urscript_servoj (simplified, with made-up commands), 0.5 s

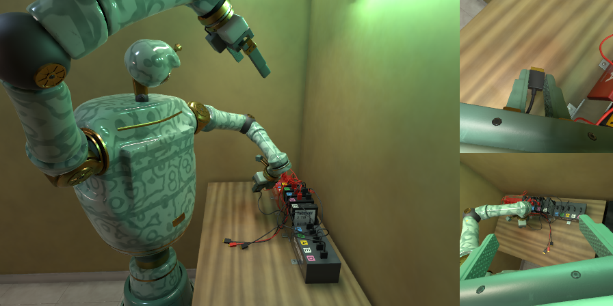R joints 144 26 -87 91 -68 76 4, 384 36 692, 23 68 -69, 80 -54 -27, 110. L joints 48 73 -70 113 130 -138 60, 244 427 147, -56 26 -79, 53 85 -10, 21. Torso joints 364. Base. Camera 645 -542 700, -46 82 -34, 88 48 -2
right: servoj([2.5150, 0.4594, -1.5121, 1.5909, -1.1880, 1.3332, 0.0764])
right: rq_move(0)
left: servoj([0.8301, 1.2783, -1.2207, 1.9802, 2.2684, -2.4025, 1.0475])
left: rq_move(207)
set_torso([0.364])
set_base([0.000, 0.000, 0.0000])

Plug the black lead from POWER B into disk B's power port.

left: servoj([0.8370, 1.3862, -0.9772, 1.8978, 2.2366, -2.1870, 0.4692])
left: rq_move(255)
set_base([0.000, 0.000, -0.0002])
